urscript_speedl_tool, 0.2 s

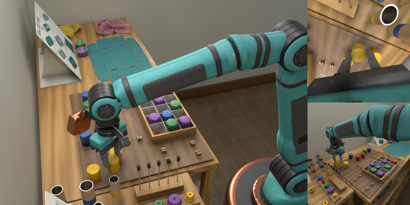R -140 738 691, 0 100 0, -61 0 -79, 42. Camera 827, -1 60 80, 100 1 0

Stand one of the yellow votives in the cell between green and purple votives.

speedl(in_tool([0.007, -0.156, -0.122, 0.00, -0.01, -0.09]), a=5)
rq_move(163)
